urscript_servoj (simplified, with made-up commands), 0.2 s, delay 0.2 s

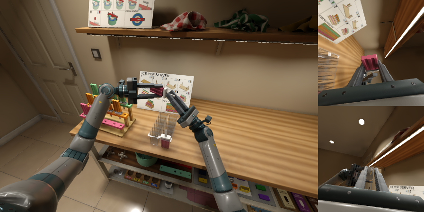R joints 26 1 -24 94 -53 34 -88, 657 98 1169, 33 74 59, 93 -35 -9, 26. L joints 35 30 -7 104 -85 64 57, 681 157 1167, 42 -90 -9, 9 -6 99, 46. Torso joints 751. Base. Head 14 37. Camera 140 23 1490, 77 20 -60, 25 -97 0
right: servoj([0.4536, 0.0088, -0.4151, 1.6399, -0.9270, 0.5934, -1.5274])
right: rq_move(204)
left: servoj([0.6191, 0.5276, -0.1259, 1.8212, -1.4842, 1.1179, 0.9887])
left: rq_move(164)
set_torso([0.751])
set_base([0.000, 0.000, 0.0000])
set_head([0.2503, 0.6450])

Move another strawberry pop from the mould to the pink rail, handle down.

right: servoj([0.4530, 0.1293, -0.4506, 1.7316, -0.9499, 0.5538, -1.4227])
left: servoj([0.6216, 0.5782, -0.0948, 1.7917, -1.4492, 1.1630, 0.9377])
left: rq_move(171)
set_base([0.000, 0.000, 0.0002])
set_head([0.2503, 0.6474])
